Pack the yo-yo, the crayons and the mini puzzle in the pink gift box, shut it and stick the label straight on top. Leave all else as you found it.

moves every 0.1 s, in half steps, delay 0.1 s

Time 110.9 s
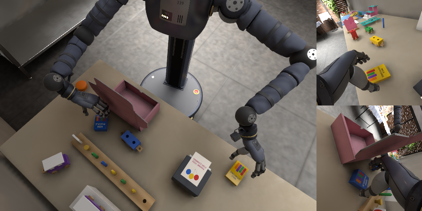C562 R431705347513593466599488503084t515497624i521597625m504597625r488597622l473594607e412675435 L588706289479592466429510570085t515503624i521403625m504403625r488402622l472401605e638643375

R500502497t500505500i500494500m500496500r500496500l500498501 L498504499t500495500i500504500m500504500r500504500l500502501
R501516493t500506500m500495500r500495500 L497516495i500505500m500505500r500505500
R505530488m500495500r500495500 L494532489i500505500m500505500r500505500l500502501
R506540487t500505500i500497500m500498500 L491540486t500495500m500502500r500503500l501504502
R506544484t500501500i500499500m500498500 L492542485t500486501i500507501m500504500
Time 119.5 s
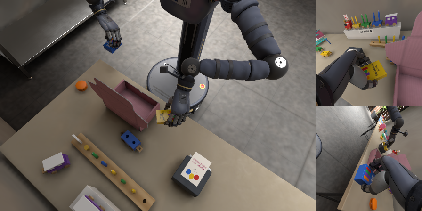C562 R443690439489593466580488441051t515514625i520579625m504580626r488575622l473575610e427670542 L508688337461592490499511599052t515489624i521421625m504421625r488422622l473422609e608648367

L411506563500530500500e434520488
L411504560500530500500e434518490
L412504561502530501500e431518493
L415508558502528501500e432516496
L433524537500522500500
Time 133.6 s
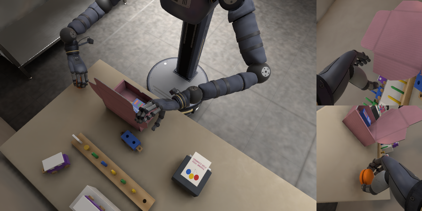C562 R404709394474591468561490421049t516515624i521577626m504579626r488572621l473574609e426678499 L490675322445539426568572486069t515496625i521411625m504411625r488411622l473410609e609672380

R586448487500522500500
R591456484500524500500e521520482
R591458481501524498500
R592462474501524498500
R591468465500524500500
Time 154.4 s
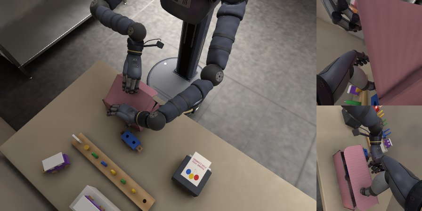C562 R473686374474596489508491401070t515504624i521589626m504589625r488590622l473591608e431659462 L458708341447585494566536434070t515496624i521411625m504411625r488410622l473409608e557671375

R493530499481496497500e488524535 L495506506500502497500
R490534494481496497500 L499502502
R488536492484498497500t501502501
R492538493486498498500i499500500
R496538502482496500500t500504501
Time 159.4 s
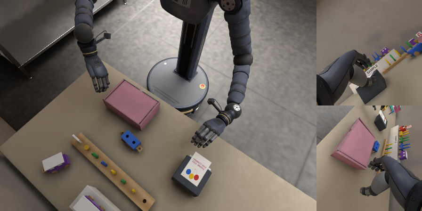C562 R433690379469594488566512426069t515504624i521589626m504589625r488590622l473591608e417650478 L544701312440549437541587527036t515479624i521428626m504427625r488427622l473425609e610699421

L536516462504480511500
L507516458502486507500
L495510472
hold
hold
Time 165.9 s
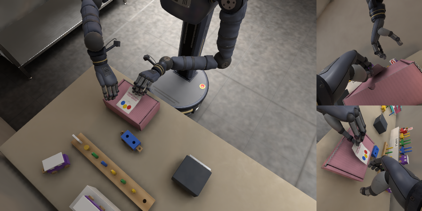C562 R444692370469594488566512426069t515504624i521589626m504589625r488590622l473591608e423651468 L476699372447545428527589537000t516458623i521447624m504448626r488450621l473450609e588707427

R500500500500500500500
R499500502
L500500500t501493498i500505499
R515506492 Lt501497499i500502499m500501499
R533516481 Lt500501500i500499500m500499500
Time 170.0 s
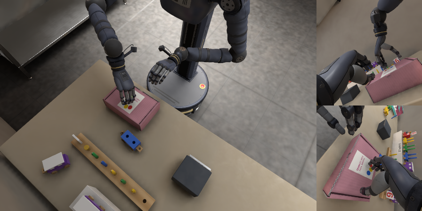C562 R461699369469594487566512426073t515504624i523596625m504589625r488590622l473591608e427654464 L497693385447545428527589537015t515469625i521439625m504438625r488438621l472436609e610702434

R500510500 L561474503e565462490
R505496510 L537484503
R511482520i500498500 L513494501
R519482530i500499500
R527494536
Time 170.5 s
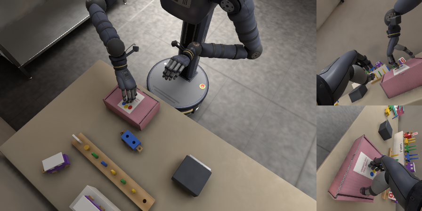C562 R463700372469594488566512426070t515504624i521589625m504589625r488590622l473591608e427655465 L511688386447546429527589537015t515469625i521439625m504438625r488438621l472436609e624694433

R522512530
R512522513
R503520503
hold
R497506500i501501500
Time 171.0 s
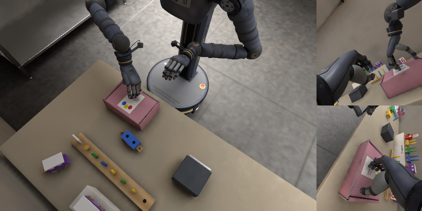C562 R468702377469594488566512426069t515504624i520588625m504589625r488590622l473591608e426657468 L511687386447545428527589537015t515469625i521439625m504438625r488438621l472436609e624694433

hold
Ri501502500
Ri501502500
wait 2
L500500500
Ri502502500 L502500501
hold
Ri502503501 L502500501
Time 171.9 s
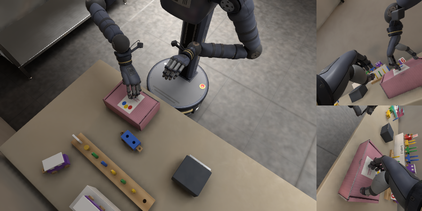C562 R468702377469594487566511426069t515504624i521588625m504589625r488590622l473591608e426657468 L511687386447545428527589537015t515469625i521439625m504438625r488438621l472436609e624694433

hold
hold
R499480502i501503500 Lt500506500i500493501m500493500r500493500l500493500
R495452506 Lt500515500i500484501m500485500r500489500l500487500
R482436524i500500499 Lt500516499i500483500m500484500r500484500l500485500
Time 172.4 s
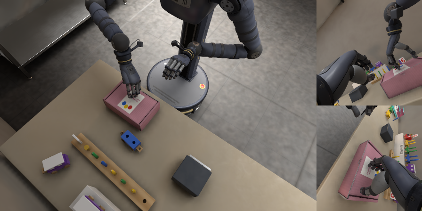C562 R467699378469594488566512426071t515504624i522591626m504589625r488590622l473591608e425657468 L511688386447545428527589537021t515471625i521435625m504435625r487434621l472432609e624694433

R468440552i499499499 Lm500489500r500488500
R454454571i499498500 L499498502t500505500l500494500
R449470580i499499500 Lt500502500i500499500
R446478583
R449480580e466478587
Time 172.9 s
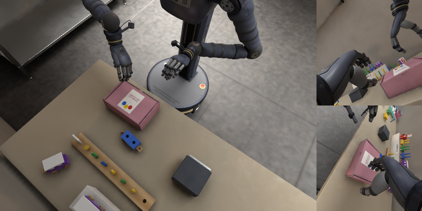C562 R457686394469594487566512426070t515504624i521589626m504589625r488590622l473591608e416651481 L511687386447545428527589536049t515486624i521421625m504421625r487420621l472418609e624694433

R455482570
R464486554
R479492530
hold
hold
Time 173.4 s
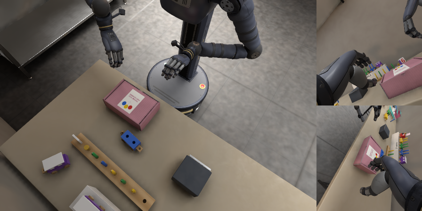C562 R448683408469594488566512426070t515504624i521589625m504589625r488590622l473591608e410647499 L511687386447545428527589536049t515486624i521421625m504421625r487420621l472418609e624694433

hold
hold
hold
hold
hold
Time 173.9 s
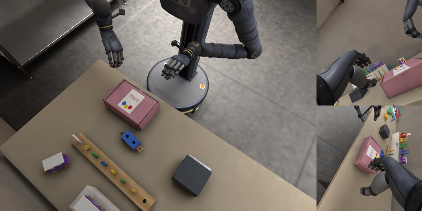C562 R448683408469594488566512426070t515504624i521589625m504589625r488590622l473591608e410647499 L511687386447545428527589537049t515486624i521421625m504421625r487420621l472418609e624694433

hold
hold
hold
hold
hold
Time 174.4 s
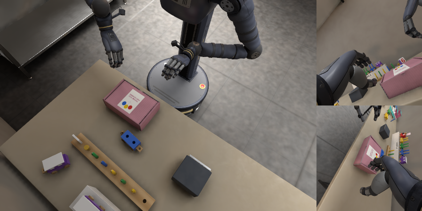C562 R448683407469594488566512426070t515504624i521589625m504589625r488590622l473591608e410647499 L511687386447545428527589537049t515486624i521421625m504421625r487420621l472418609e624694433

done
